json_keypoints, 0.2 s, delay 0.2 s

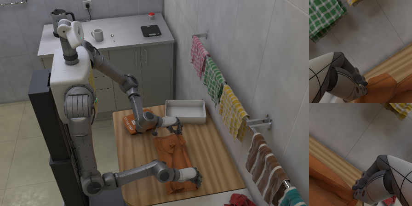R 593 -345 59, 44 0 -90, 90 0 44, 0, tips 17 42 135, 26 54 136, 9 55 136, -11 51 131. L 575 -29 116, 43 3 -90, -90 -7 -43, 0, tips 18 -45 134, 25 -56 136, 5 -54 135, -11 -51 132. Base. Camera 240 -1277 1400, 12 76 -63, 98 -18 -3
{"right": {"points": [541.1, -345.7, 166.5, 584.4, -345.4, 54.2, 602.4, -345.5, 62.9], "thumb": [17.1, 42.1, 135.0], "index": [26.3, 54.5, 135.8], "middle": [9.2, 55.4, 136.2], "ring": [-11.1, 51.2, 131.3]}, "left": {"points": [522.7, -32.9, 223.8, 565.6, -29.5, 111.3, 583.6, -28.2, 120.0], "thumb": [17.6, -44.7, 134.3], "index": [25.1, -56.5, 136.4], "middle": [4.8, -53.9, 135.3], "ring": [-11.1, -51.4, 131.7]}, "base": [0.0, 0.0, 0.000]}

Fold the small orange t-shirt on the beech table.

{"right": {"points": [513.6, -345.1, 150.8, 568.9, -344.7, 43.8, 585.8, -344.8, 54.4], "thumb": [21.8, 78.5, 117.1], "index": [20.0, 33.6, 126.2], "middle": [5.8, 43.9, 129.5]}, "left": {"points": [475.1, -32.7, 191.5, 529.9, -29.1, 84.3, 546.8, -28.2, 94.9], "thumb": [21.6, -77.4, 117.2], "index": [20.1, -34.5, 125.8], "middle": [5.7, -44.9, 129.6], "ring": [-11.1, -51.3, 131.7]}}
